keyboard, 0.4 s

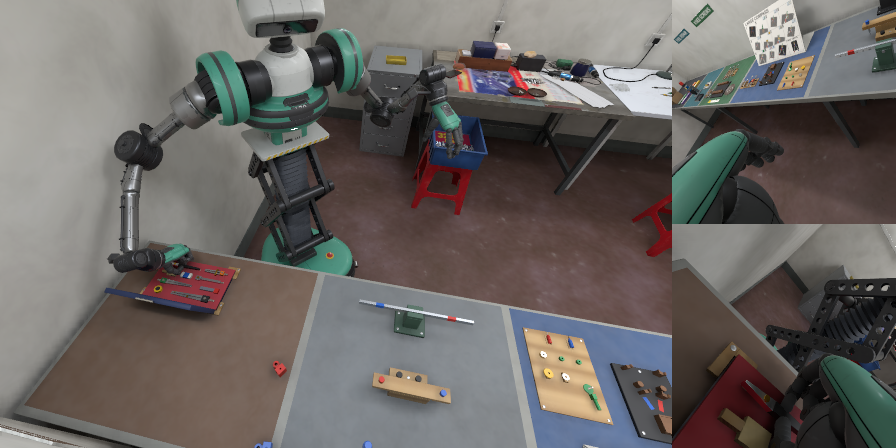R -493 869 572, 20 98 2, 19 -6 98, 0, tips 18 35 106, 19 55 108, 7 45 63, -10 43 56, -22 42 51. L 357 573 872, 0 100 -1, -57 1 82, 96, tips 15 12 123, 21 -106 124, 4 -106 125, -13 -107 122, -28 -104 102. Base. Camera 1659, 2 74 67, 100 -2 0

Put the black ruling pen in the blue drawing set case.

R> z3 thumb 0 -9 4 index -2 10 4 ring 0 -1 0
